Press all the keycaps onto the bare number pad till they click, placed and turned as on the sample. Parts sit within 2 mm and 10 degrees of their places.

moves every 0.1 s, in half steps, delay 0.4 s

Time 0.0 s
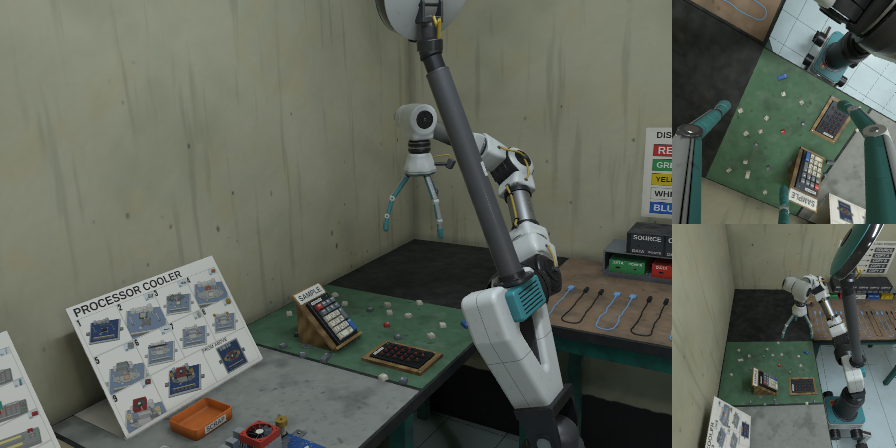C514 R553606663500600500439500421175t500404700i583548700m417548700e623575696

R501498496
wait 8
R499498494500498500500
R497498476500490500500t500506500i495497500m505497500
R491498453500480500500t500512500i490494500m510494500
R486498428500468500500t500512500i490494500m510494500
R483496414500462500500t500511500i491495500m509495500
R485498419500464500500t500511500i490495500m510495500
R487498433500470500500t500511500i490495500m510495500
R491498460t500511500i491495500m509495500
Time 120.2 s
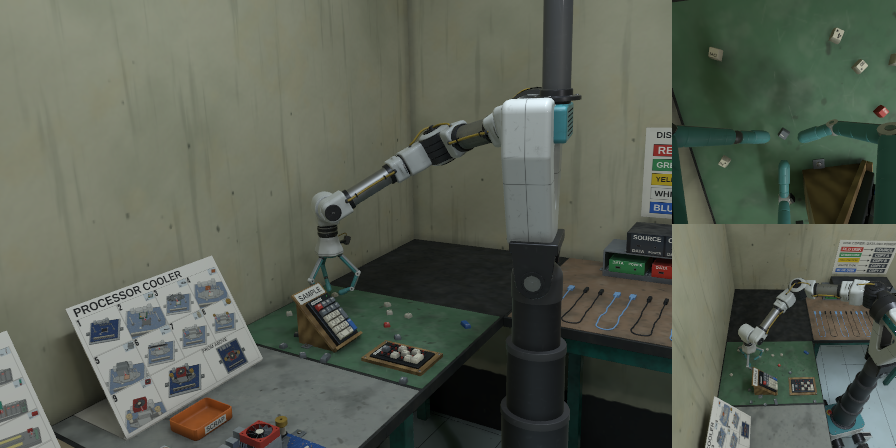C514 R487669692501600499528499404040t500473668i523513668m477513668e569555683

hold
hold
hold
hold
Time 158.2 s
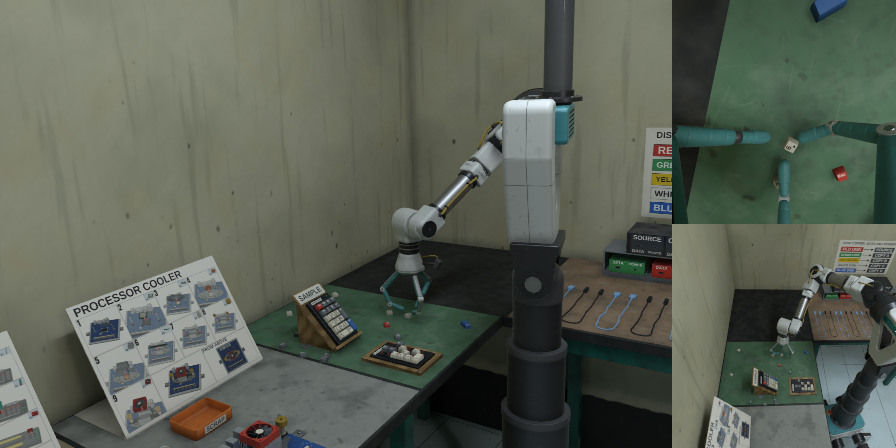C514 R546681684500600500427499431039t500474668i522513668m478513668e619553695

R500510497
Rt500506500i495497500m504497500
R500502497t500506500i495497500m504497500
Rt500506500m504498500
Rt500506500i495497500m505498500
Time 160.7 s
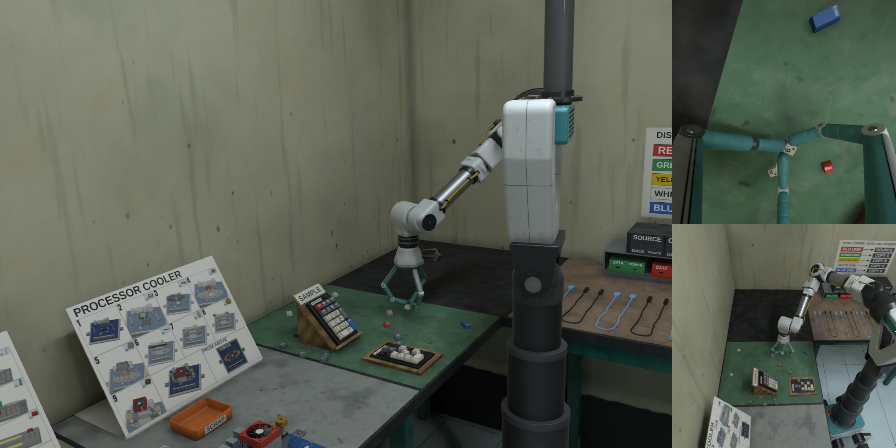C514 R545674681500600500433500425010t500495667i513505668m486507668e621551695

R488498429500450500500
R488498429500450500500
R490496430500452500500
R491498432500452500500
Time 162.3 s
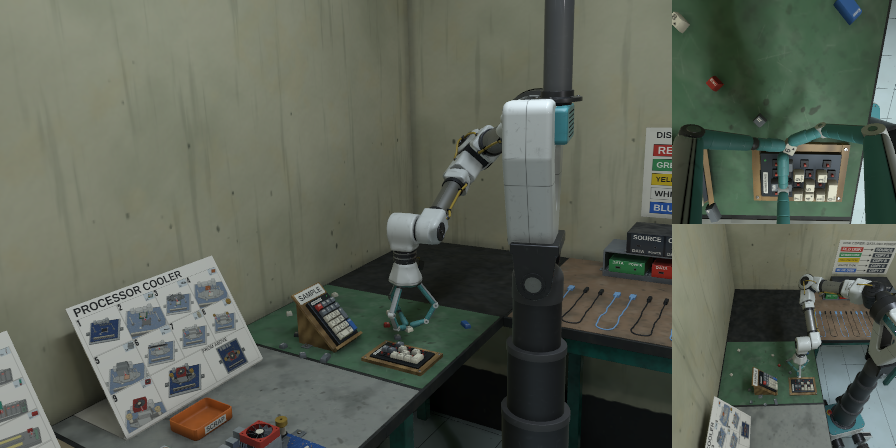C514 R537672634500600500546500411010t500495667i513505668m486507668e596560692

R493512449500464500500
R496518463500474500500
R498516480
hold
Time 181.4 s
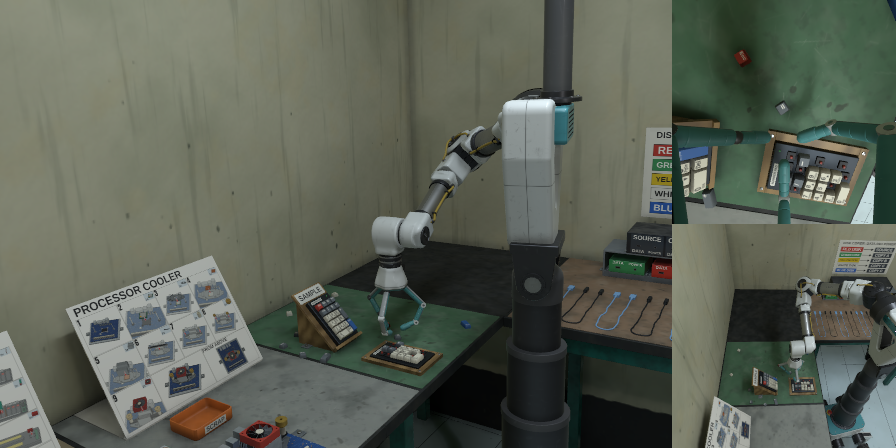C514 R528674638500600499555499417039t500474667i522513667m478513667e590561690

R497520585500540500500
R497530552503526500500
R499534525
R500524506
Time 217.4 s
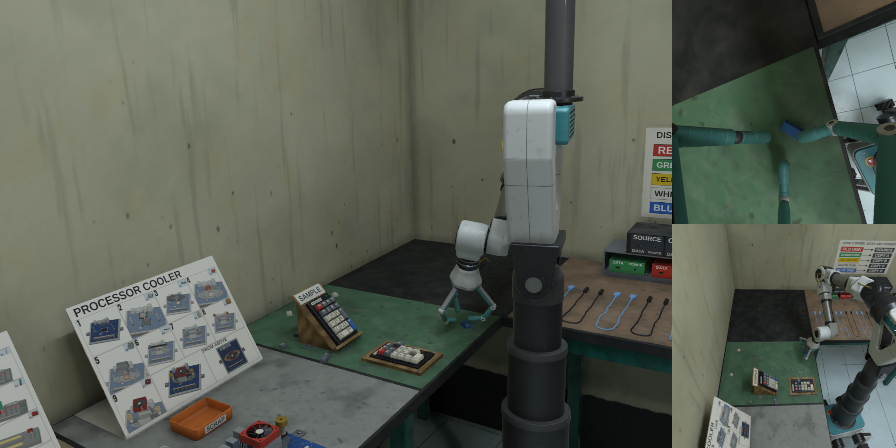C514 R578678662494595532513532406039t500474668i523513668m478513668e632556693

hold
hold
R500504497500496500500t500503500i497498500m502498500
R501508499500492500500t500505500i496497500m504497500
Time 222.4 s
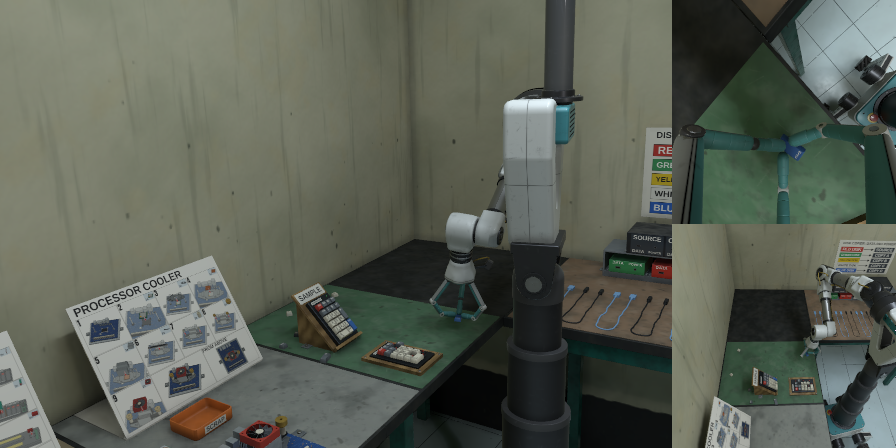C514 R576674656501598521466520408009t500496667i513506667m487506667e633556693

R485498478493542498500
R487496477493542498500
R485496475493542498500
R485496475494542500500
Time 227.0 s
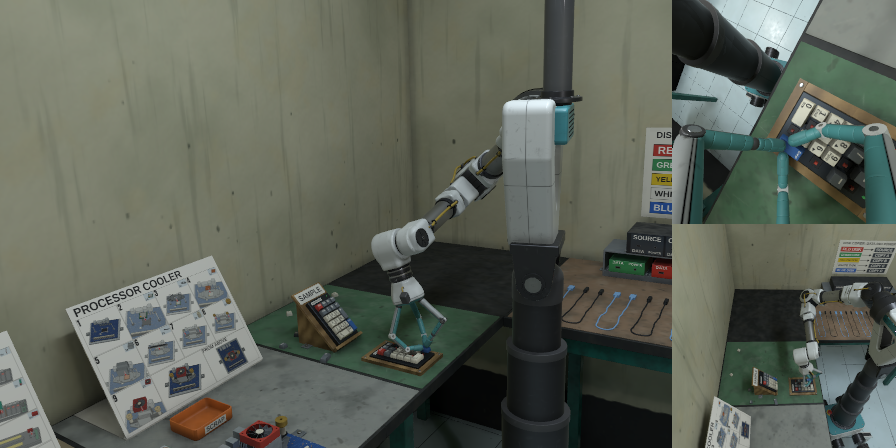C514 R548676612528594480425534556009t500496667i513506667m487506667e594579683

Rt500491501i501502500m500502500
Rt500487501i503503501m498503500
Ri503503501
Ri503503501
Ri503503501
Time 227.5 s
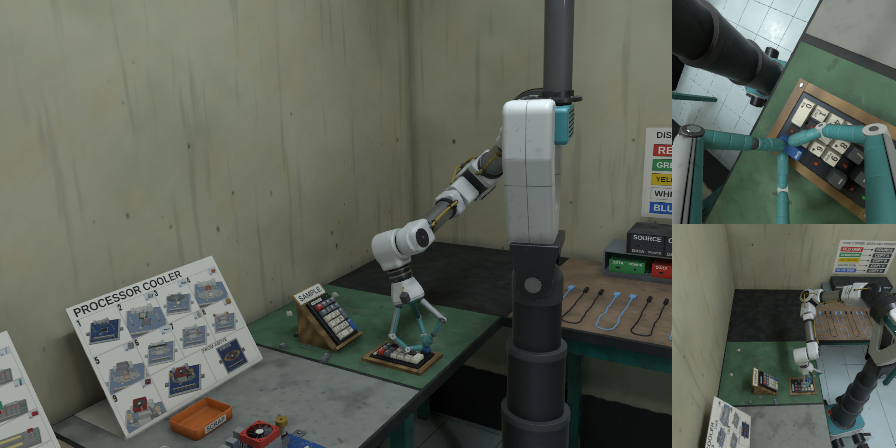C514 R548676612528594480425534556010t500494667i513506667m487506668e594579683

R500496497i503503501
R501494499503500503500i503503502
R501494499512500516500
R501496499523500531500i500500501
R500498497530500541500i499499500
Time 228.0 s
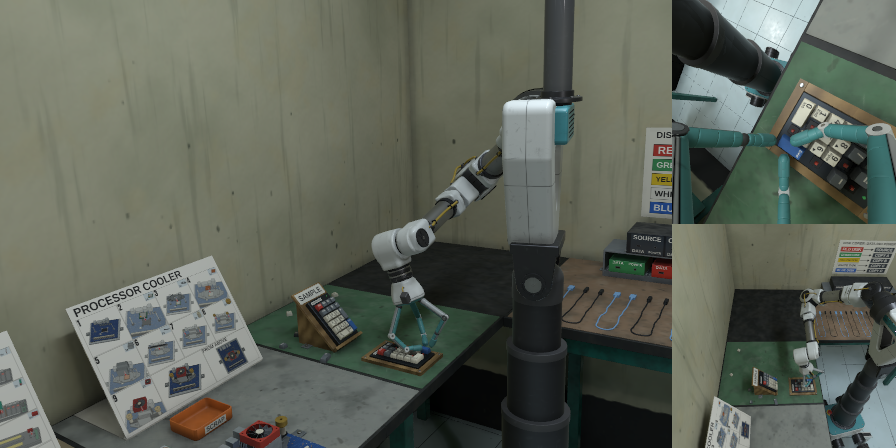C514 R548676612528594480425534556022t500482668i515508667m485509668e595579683

R499498496531500542500i498499499
R499498496523500531500
hold
hold
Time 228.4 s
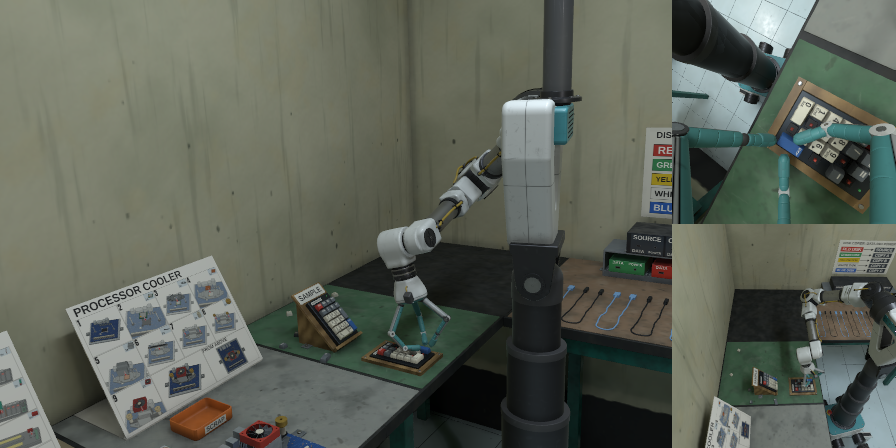C514 R548676613520597486422525558024t500482668i517510668m485509668e597580683

hold
hold
R497498500t500503500i498498500m502498500
R494498503t500505500i496497500m504497500
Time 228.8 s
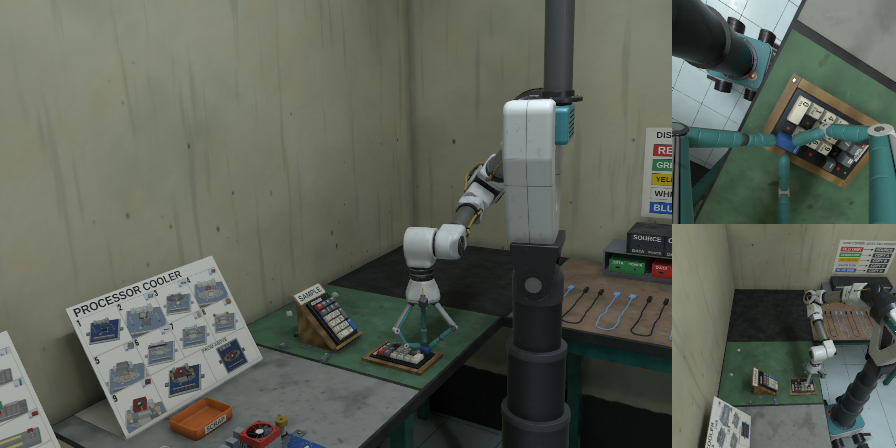C514 R546676613500600500420500560023t500482668i516509668m485509668e602583682

Rt500505500i496497500m504497500
R497500500t500505500i496498500m505498500
Rt500505500i496498500m505498500
R500502497t500505500i496498500m505498500
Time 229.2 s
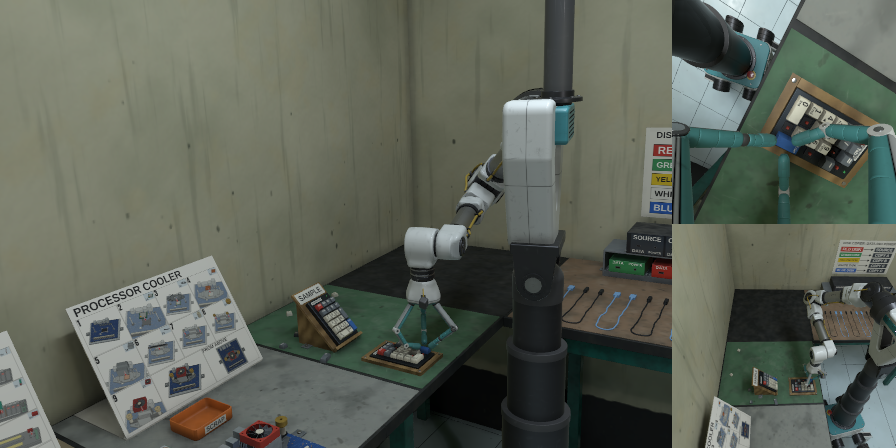C514 R546676614500600500420500560020t500484668i515508667m486508668e602583682

R501506499t500505500i496498500m504497500
R501510499t500505500i496498500m504497500
R501512499t500505500i496497500m504497500e501496501
R501516499i496497500
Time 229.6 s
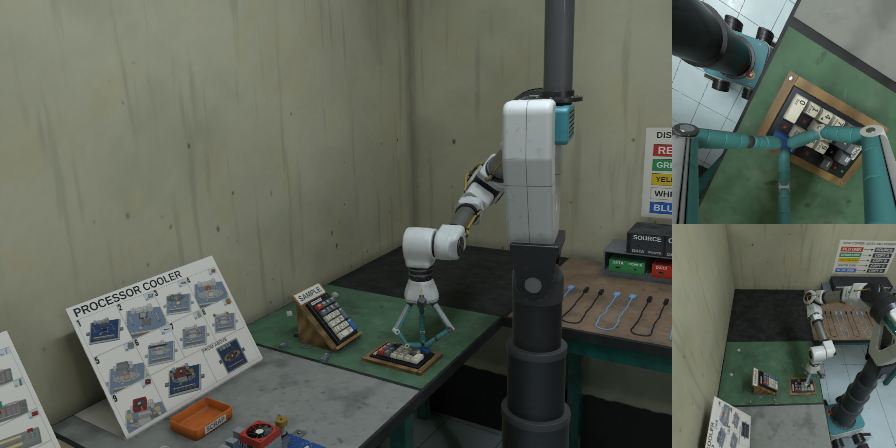C514 R545677614500600500420500560005t500492668i509505667m493505668e601583682

R500516500t500501499i498498498m503498498
Rt500504498i495497497m506496497
R500508500t500506497i492495495m509495495
R500500500
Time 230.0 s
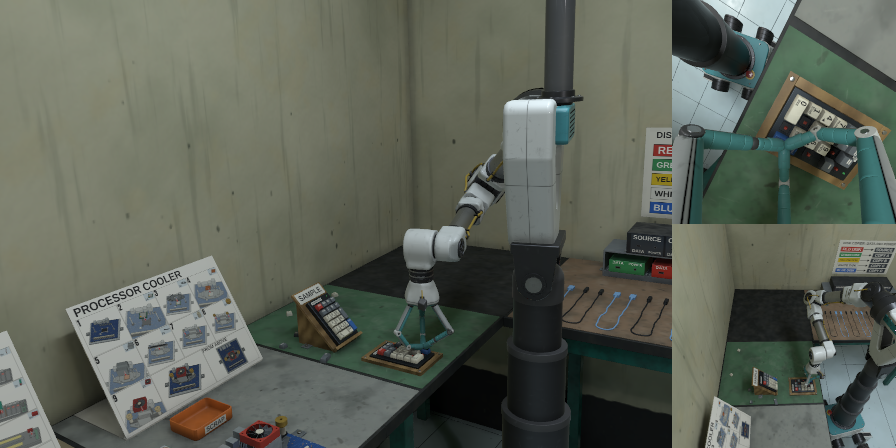C514 R545678614500600500420500560000t500495667i506504668m495503668e601583682

R500492500
R501488499
R501488499
hold
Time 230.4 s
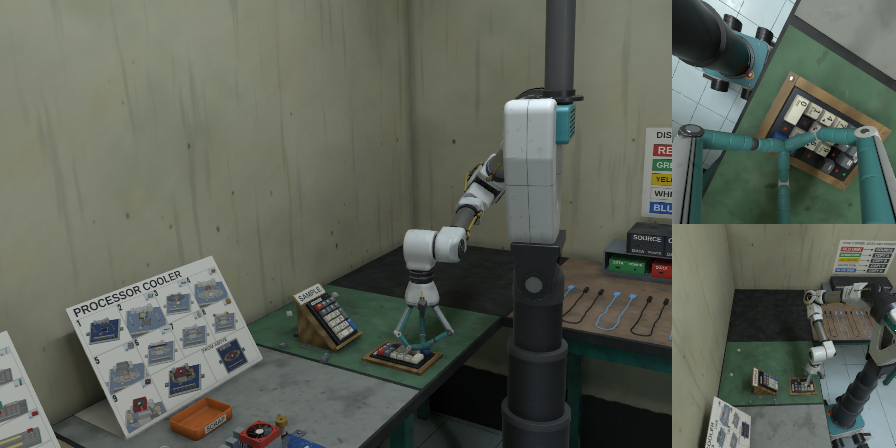C514 R545678614500600500420500560000t500496666i506503666m495503666e601583682

hold
R500496497
hold
hold
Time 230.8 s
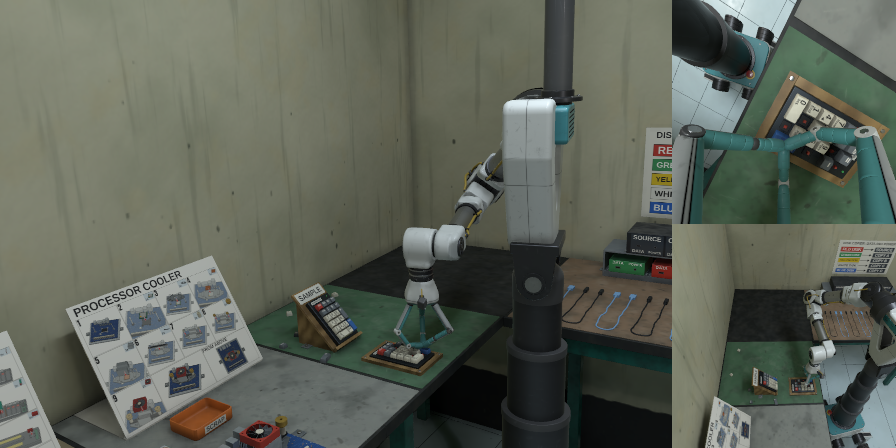C514 R545677614500600500420500560000t500496666i506503667m495503667e601583682

Rt500503498i495497497m506497497
R496490498500496500500t500501499i497498498m504498498
R486474499503488500500t500491500i505503499m495504499
R467464500506472497500t500484500i514508500m485509500
R445468502512454495500t500484501i517510501m482511501
R426478506515438489500t500487501m487507501e403480487
R415488508517428486500e390478479
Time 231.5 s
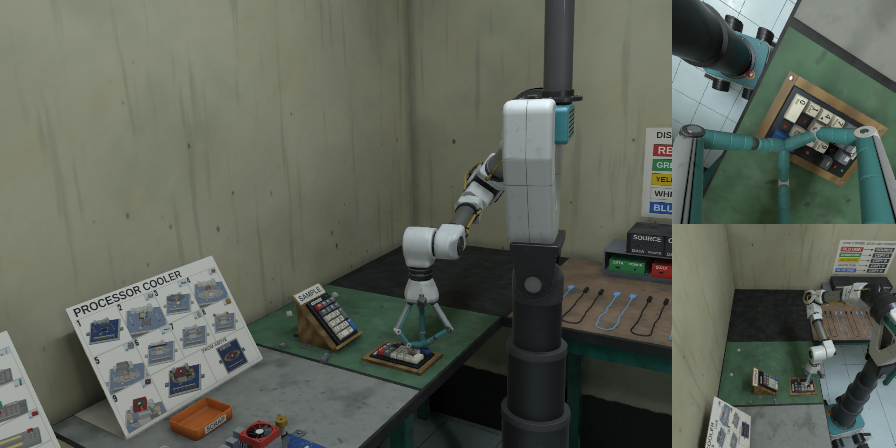C514 R545676614500600500419500559000t500495667i506503667m495503667e601582682

R410492509516424485500e389474472
R411494507515422484500e394472468
R412494508515422481500
R411496509513424479500
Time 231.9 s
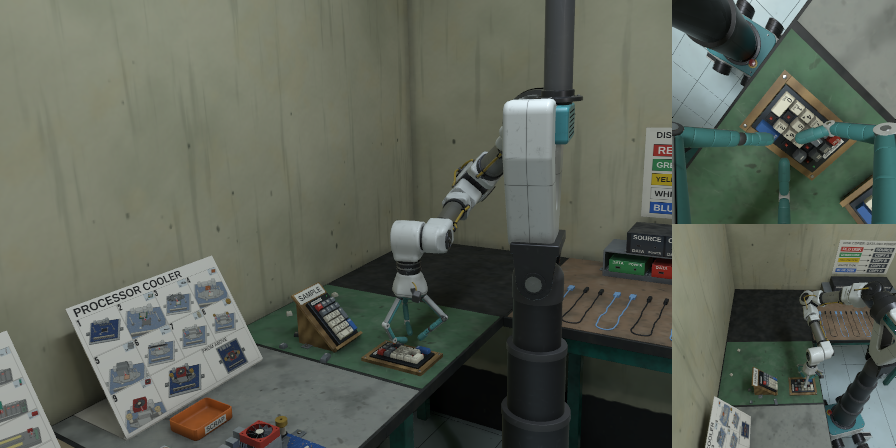C514 R537671615502600506408500538036t500477667i522512668m478513668e590580681

R411496509512424475500
R409494508511426474500
R409494508510426472500
R411496509510426472500
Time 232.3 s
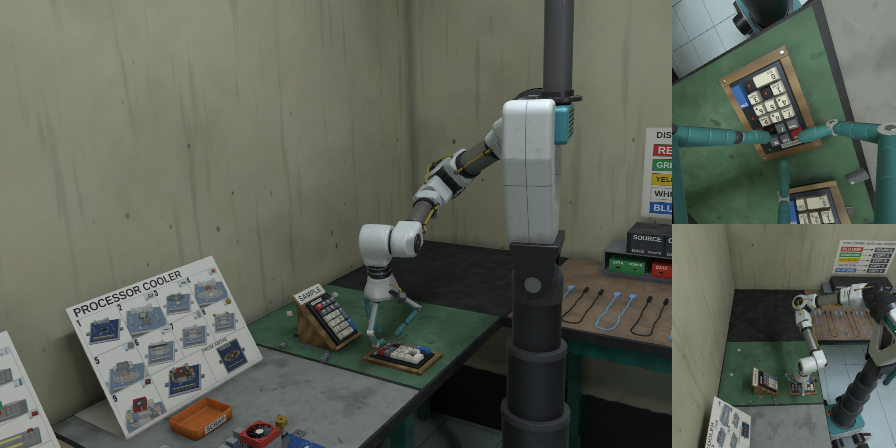C514 R521670618507598517401508492040t500474667i523513668m477513668e570576675

R412498508510426469500
R415502508508428468500
R422514507507438469500e438486424
R439534505504450475500e453502429
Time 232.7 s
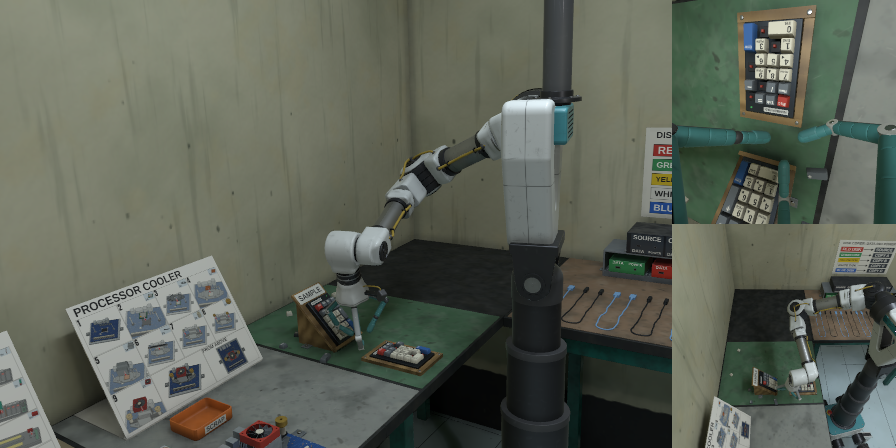C514 R505670621512595528417525450040t500474667i523513668m477513668e553571665

R462546503502468485500e469512444
R482550501502482493500e489524461
R494538500
R500520497
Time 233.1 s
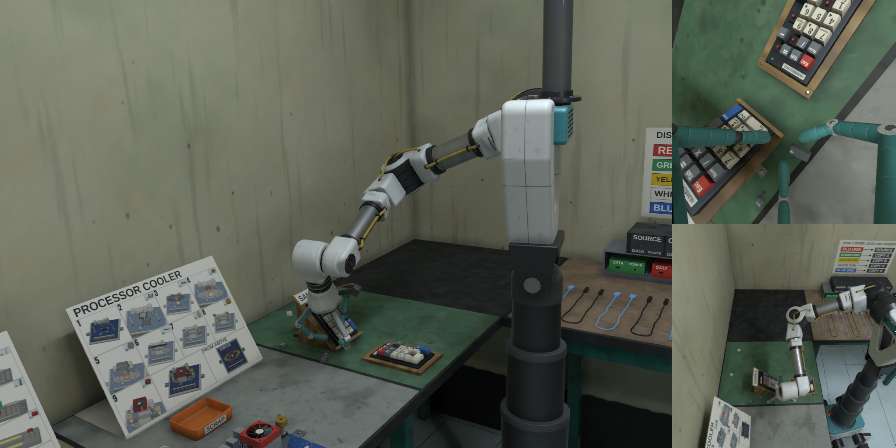C514 R490670623516591539452542422040t500474667i523513668m477513668e540567652

hold
hold
hold
R501504499t500505500i495497500m504497500
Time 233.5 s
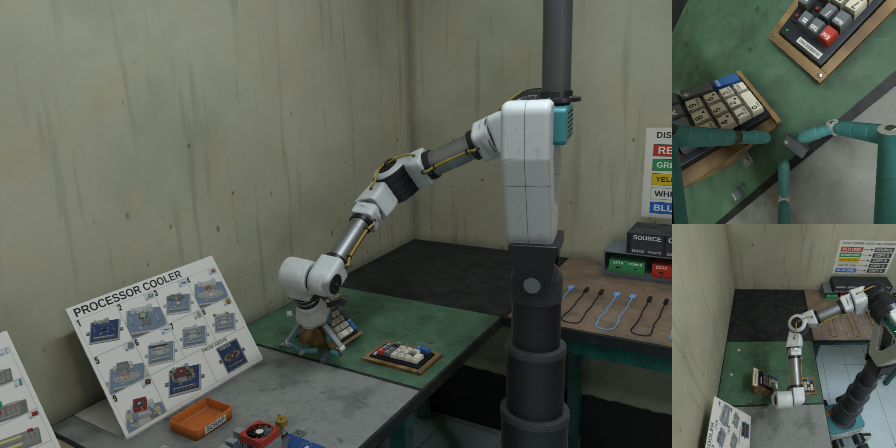C514 R485678624517589542468546417040t500474667i523513668m477513668e536570644

R503508500500498500500
R504510499t500505500m504498500
R501506499t500505500i495498500m505498500
Rt500505500i496498500m505498500
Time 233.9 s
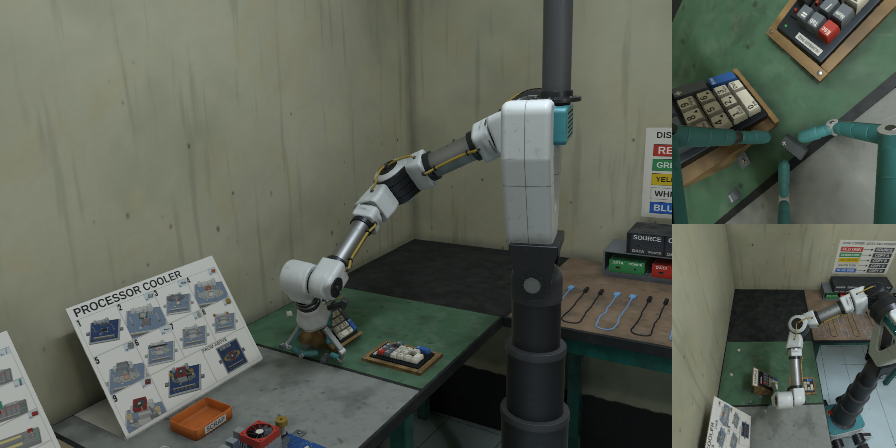C514 R485679624516589542468545417040t500474667i523513668m477513668e537571643

Rt500505500i496497500m504498500
Rt500505500i496497500m504497500
Rt500505500i496497500m504497500
Rt500505500i495498500m504497500
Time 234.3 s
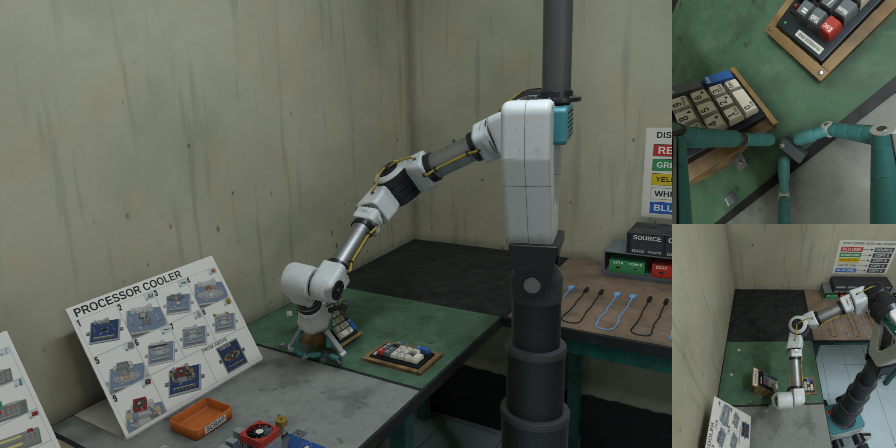C514 R485681625516589542469545417025t500482667i516510668m483510668e537572643

Rt500505500i500501499m500501499
Rt500505500i500501499m500501499
Rt500505500
Rt500505500
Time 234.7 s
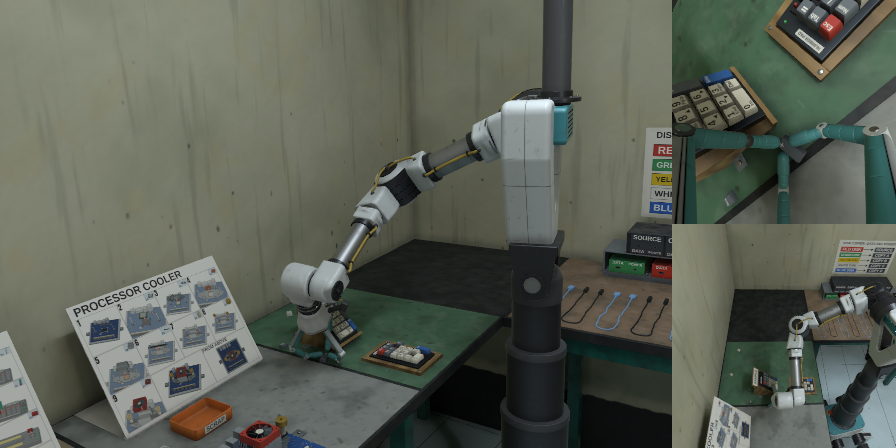C514 R485681625516589542468545417015t500488667i513506668m487507668e537572643

Rt500500499i498499499m502499499
Rt500499499
Rt500500499i496498499m504499499
Ri496499499
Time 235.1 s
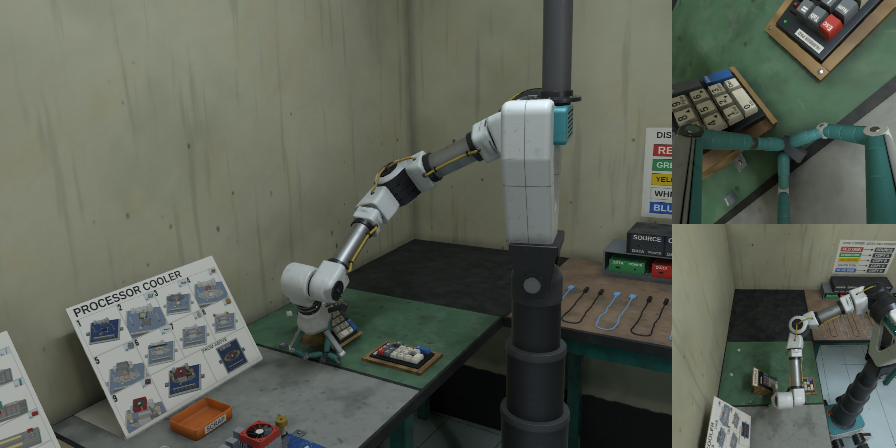C514 R485681625516589542468545417011t500495667i513507667m486507667e537572643

R501488499
R501476499
R501456499
R503442497
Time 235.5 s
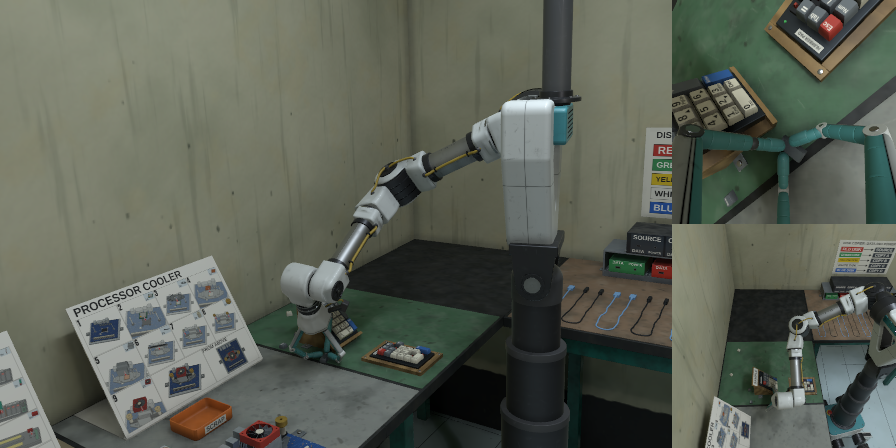C514 R485681625516589542468545417010t500495666i513506668m487507667e537572643

R513434505500496500500
R526436514500492500500
R544450530500488500500e527462565
R559470538499484499500e537468569
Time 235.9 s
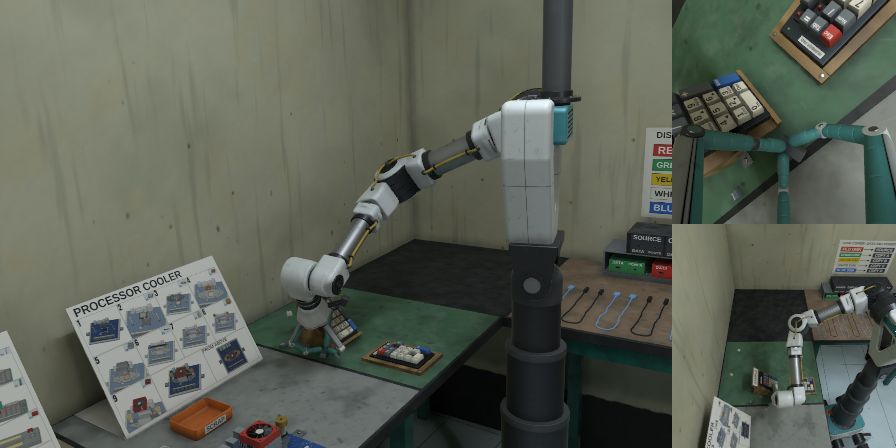C514 R485677625516589542468545417009t500496666i513506668m487507668e537570645

R566486542499482499500
R566494542499480499500
R565498541500482500500
R564498539500482500500
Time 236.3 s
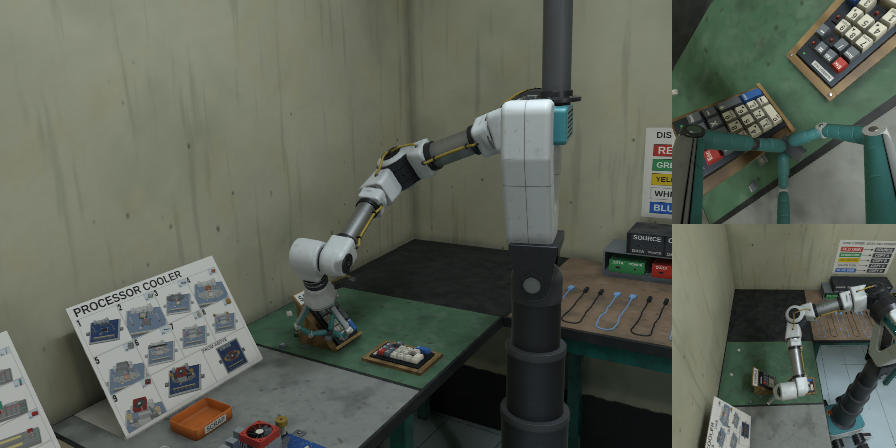C514 R490667628513589543473545415009t500496666i513506668m487507668e539564653

R564498539500482500500
R562498540500482500500
R561498539500482500500
R558498539500482500500
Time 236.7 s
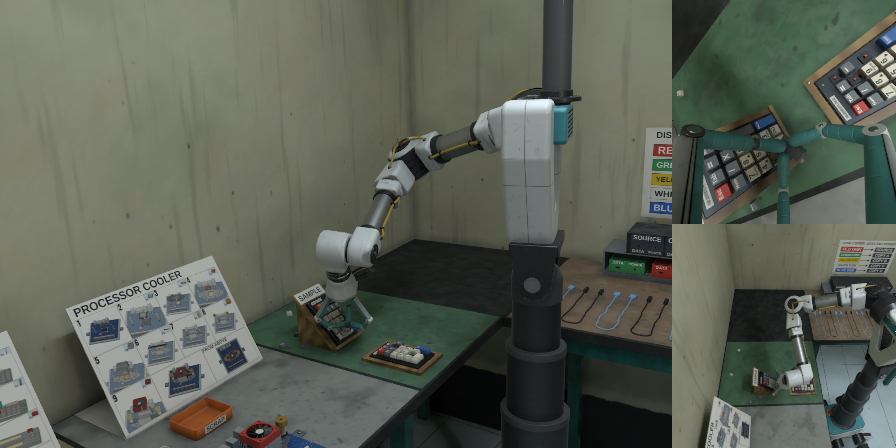C514 R503666637507590544484544412009t500496666i513506668m487507668e550560668

R558498536500482500500e554482543
R558498536501482499500
R557498535501484499500e561492539
R555498533501484499500e574508538
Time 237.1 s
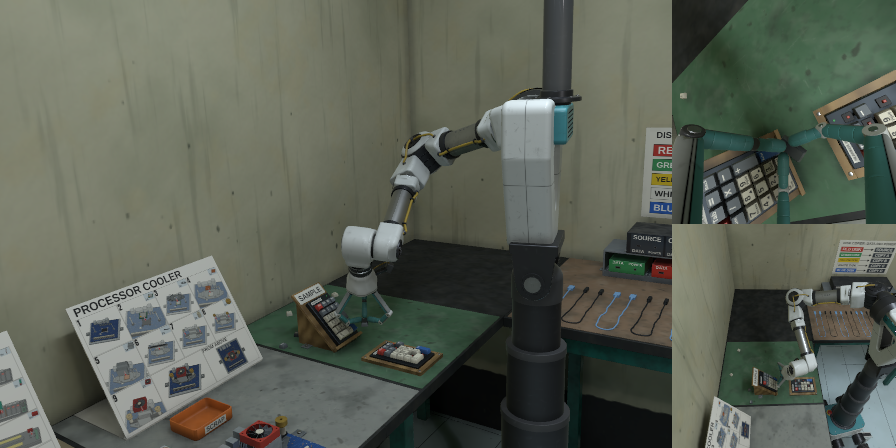C514 R512666643503590544493544410009t500496666i513506668m487507668e558558675

R555500533501486499500e578512537
R553502533503484500500e579512533
R548512531503486500500e580520527
R544524527501486501500
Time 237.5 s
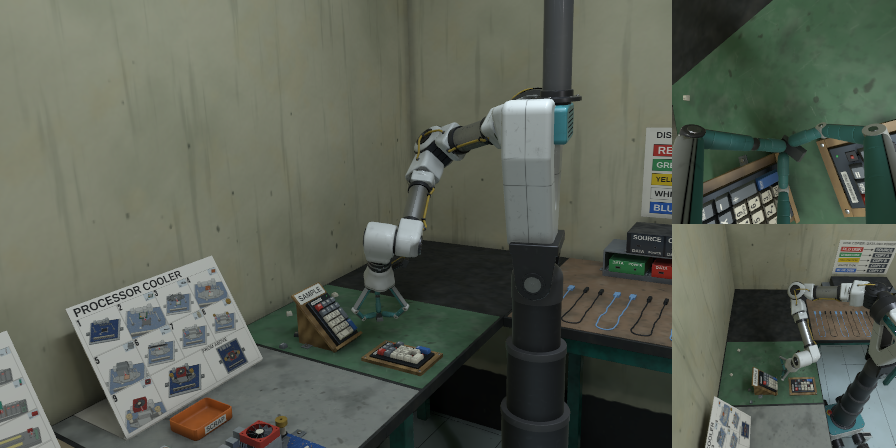C514 R521666650498590544503544410009t500496666i513506668m487507668e567556682

R532544520
R519558509501494501500e531542495
R506562503e519548488
R503552497e510540488
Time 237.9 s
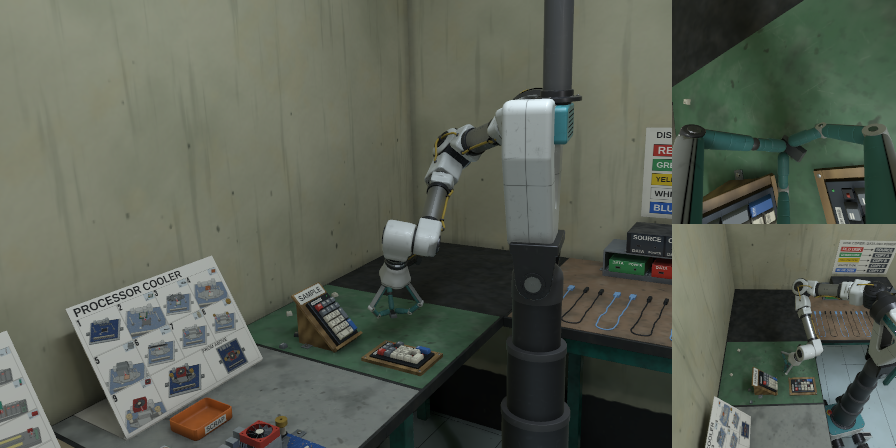C514 R530667657494589544511545411009t500496666i513506668m487507668e581558688

R500532497e504520493
R500514497500500500500e503508497
hold
hold
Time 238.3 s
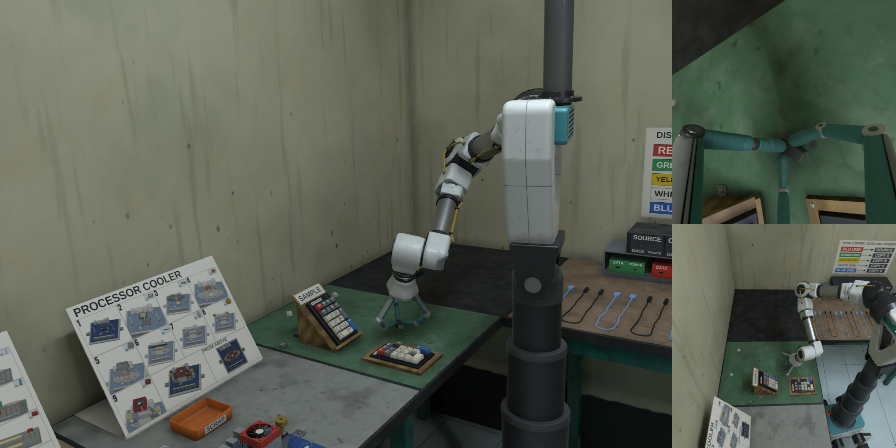C514 R533678659493589545514545412009t500496666i513506668m487507668e587565688

hold
R502500496
hold
R500502497
hold
R501500499
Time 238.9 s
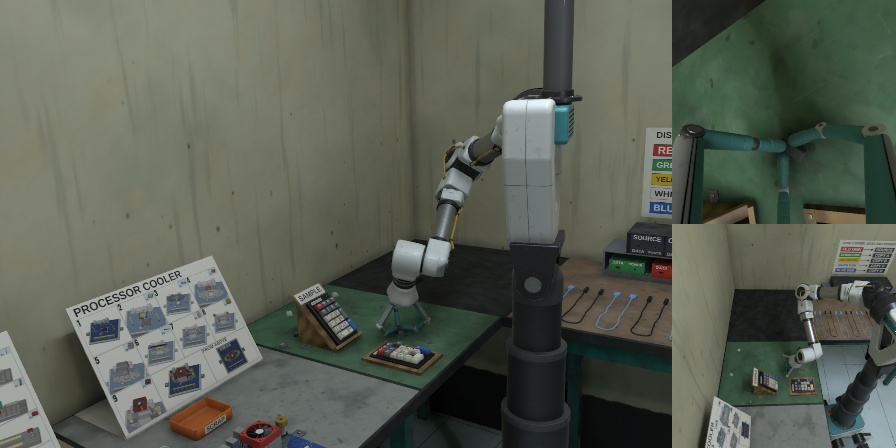C514 R533681659493589545514545412009t500496666i513506668m487507668e587568686

hold
hold
Ri497500499m503499499
Rt500494501i500501499m501501499
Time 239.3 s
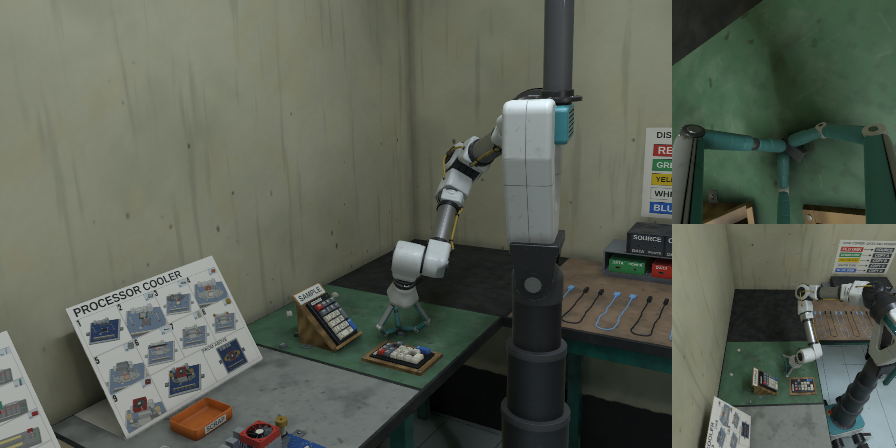C514 R533681659493589545514545412009t500496666i513506668m487507668e587568686

Rt500486502i504504500m496503500
Rt500482501i507506500m493505500
Ri507505500
hold
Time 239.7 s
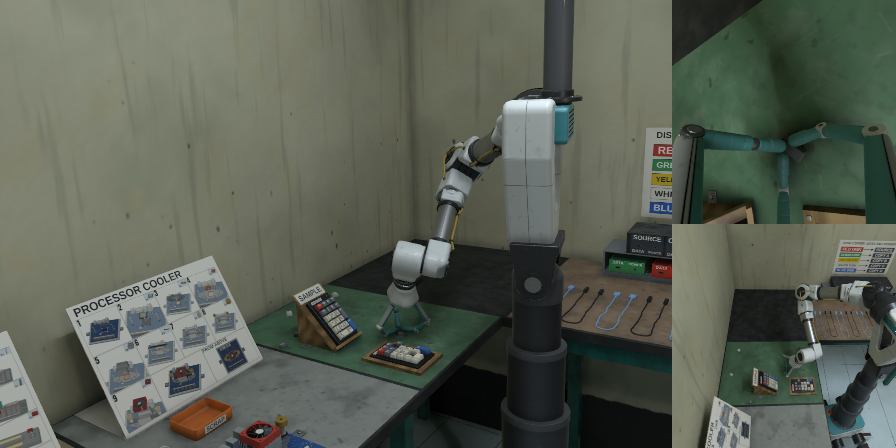C514 R533681659493589545514545412010t500495666i513506668m487507668e587568686

hold
hold
hold
R500496497
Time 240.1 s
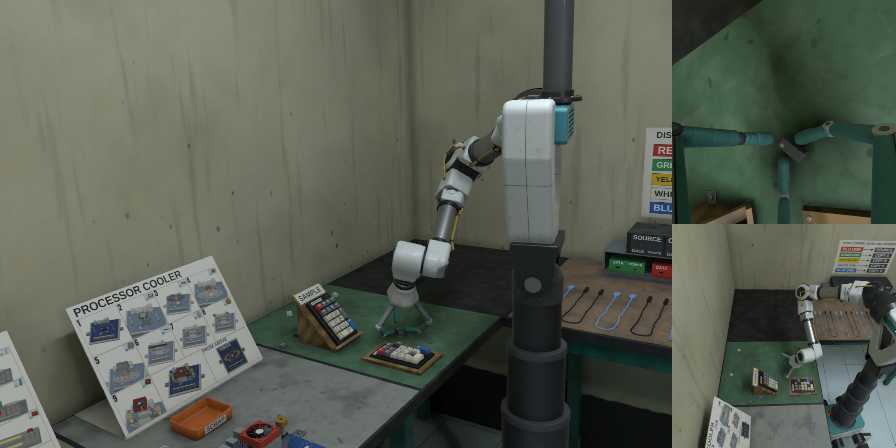C514 R533681659493589545514545412033t500477667i520512668m480511668e587568686

R500492497
R500486497
R500484497
R501486499
R501492499
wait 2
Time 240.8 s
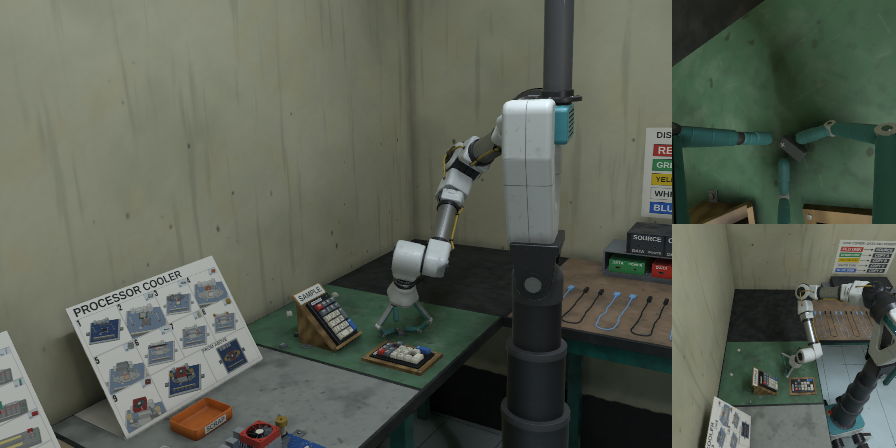C514 R533680659493589545514545412034t500477667i521512667m480511668e587568687

R500492497497512506500t500497500i502501500m497502500
R502488496491526511500
R502486496484544518500
R500488494479558522500
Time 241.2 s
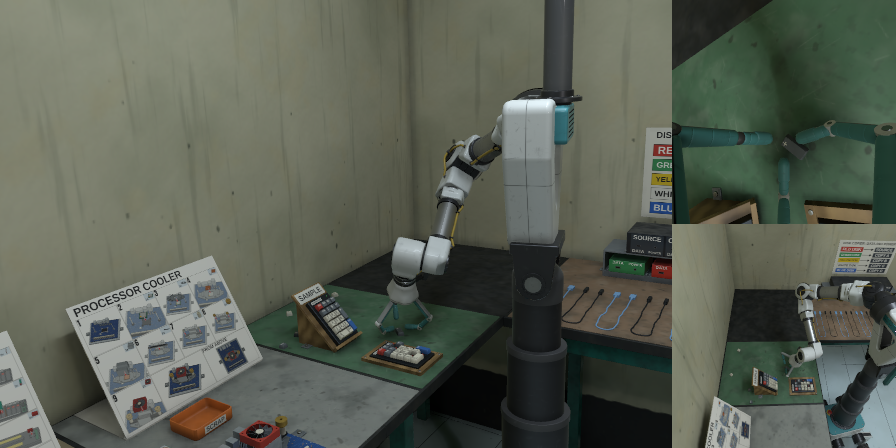C514 R533679659493589545514545412034t500477667i521512667m480511668e587567687

R500492494476570525500
R502496493476576525500
R503496494475578523500e542496510
R502496493475578520500
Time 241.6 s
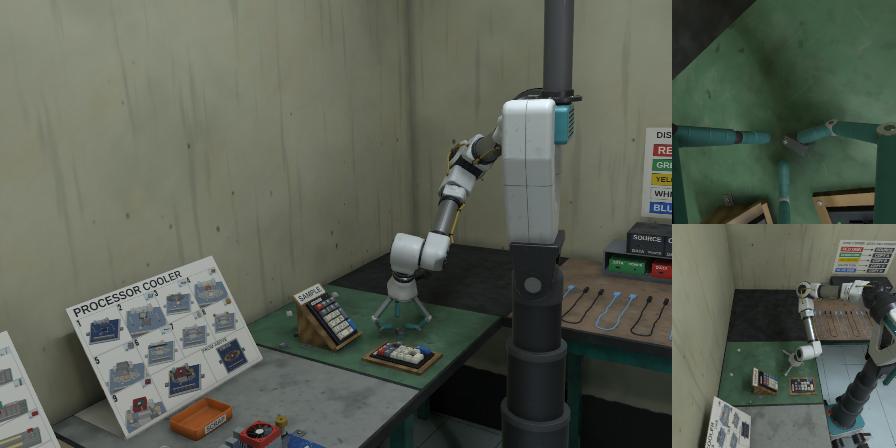C514 R533678658493591540495540408040t500474667i522513667m477513668e590567688

R502496496475578517500
R500498494477580516500
R502498496477580513500
R502498493477580510500
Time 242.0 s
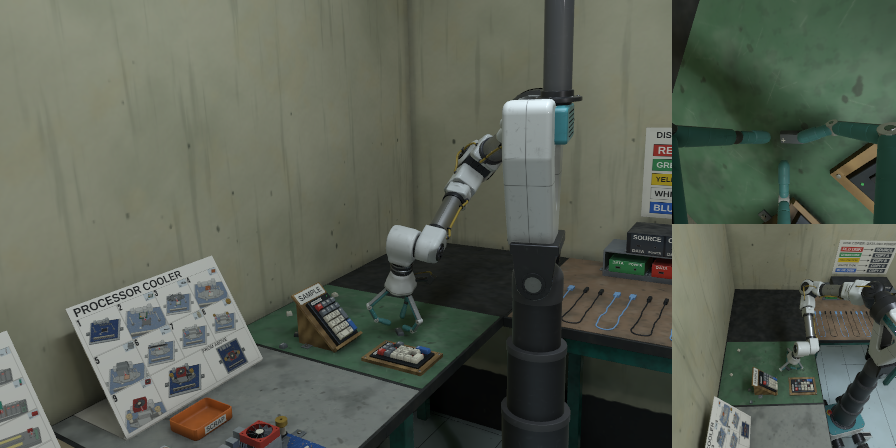C514 R534678657496596528449522417040t500474667i522513667m477513668e597568689

R502496496477580508500e524492505
R500498494479580503500
R500498494479582501500
R502498493479582498500
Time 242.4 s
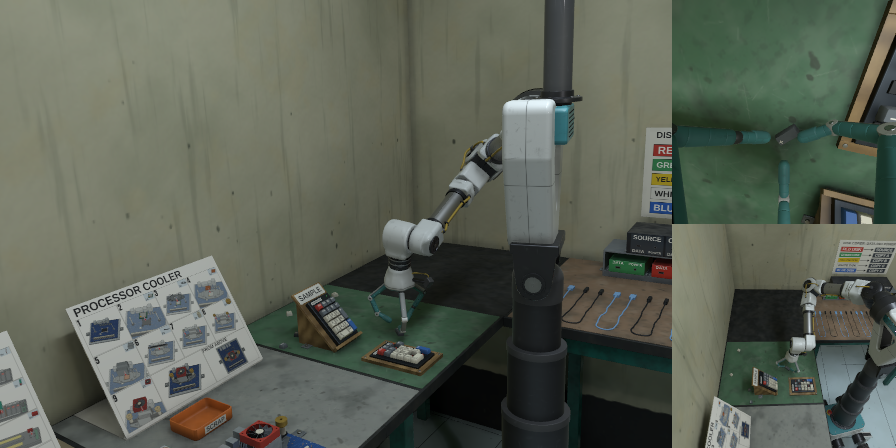C514 R534678655497599516414506450040t500474667i522513667m477513668e603568690

R503498494480582496500
R502498493479582495500
R502498493479580492500
R502498496481580488500e511494503
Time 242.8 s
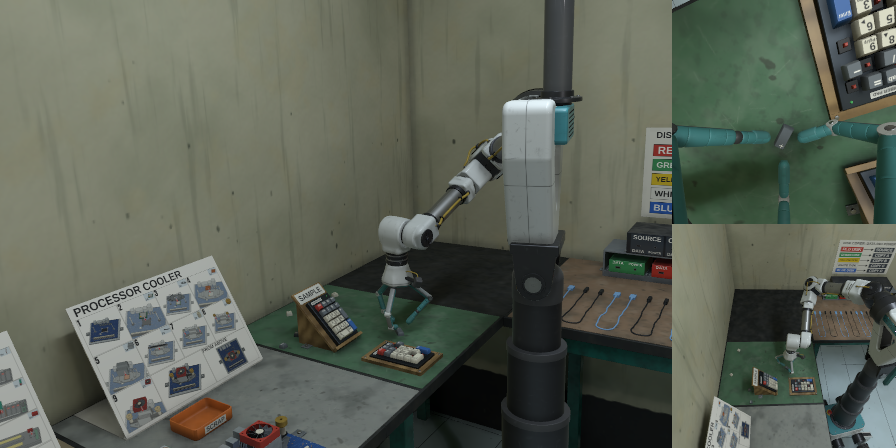C514 R534678654500600501400500504040t500474667i522513667m477513668e608567691

R502498496481580485500
R502498496482580484500
R500500494482580481500
R502500493484576480500
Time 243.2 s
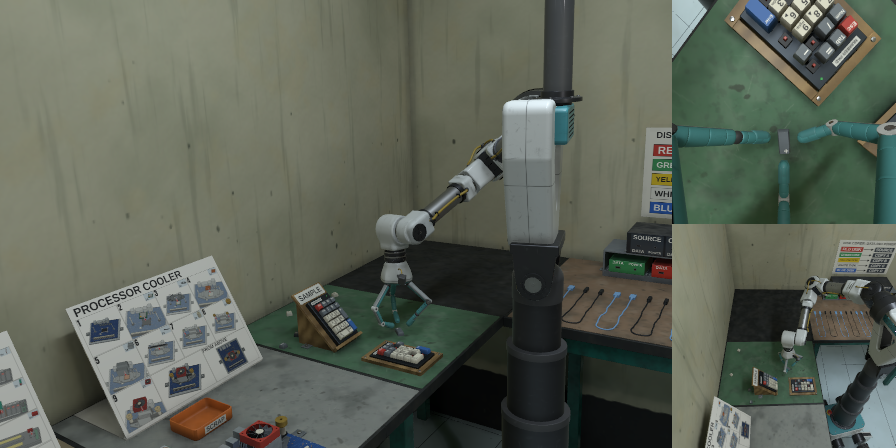C514 R535678652502599488415508551040t500474667i522513667m477513668e610567691

R500502494485570478500
R502504496487560480500
R502506496491546484500
R502508496492532488500
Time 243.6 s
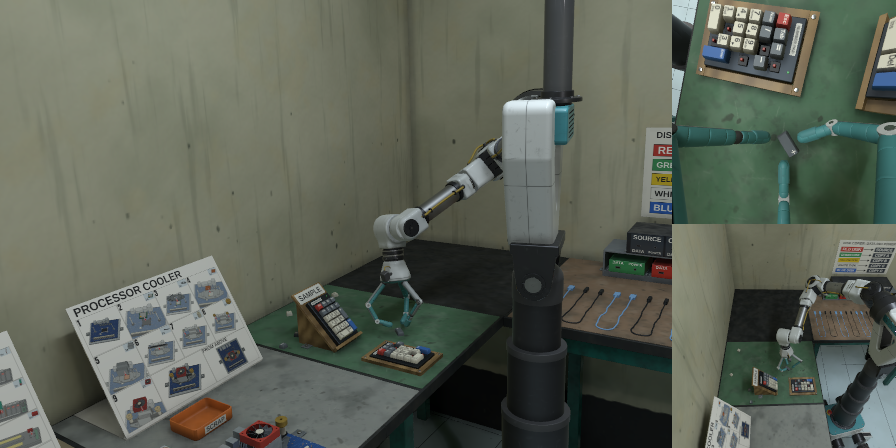C514 R535678651504597477446522581040t500474667i522513667m477513668e611567691

R502506496
hold
hold
R500498497501500499500
